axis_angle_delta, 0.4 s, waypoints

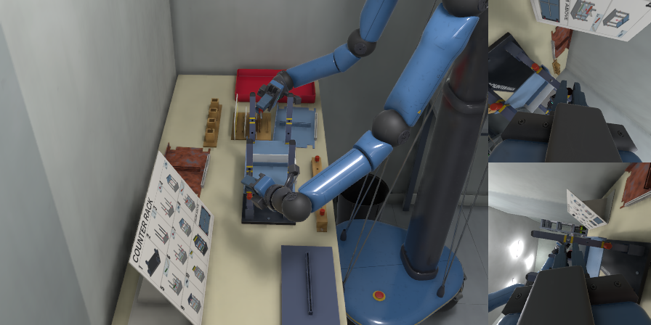R 518 -149 206, 52 85 6, 31 -12 -94, 12. L 595 241 212, 45 -83 -32, 50 -7 87, 13. Base. Camera 717 1418 1246, -7 -77 -63, -100 10 0

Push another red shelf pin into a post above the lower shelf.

right position: 2.4 0.3 0.6; rotation: 0.74 0.37 -0.56 8.1; gripper: 0.0
left position: 0.0 -0.1 0.0; rotation: -0.04 -1.00 -0.07 0.1; gripper: 0.0
base: 0.0 0.0 0.0
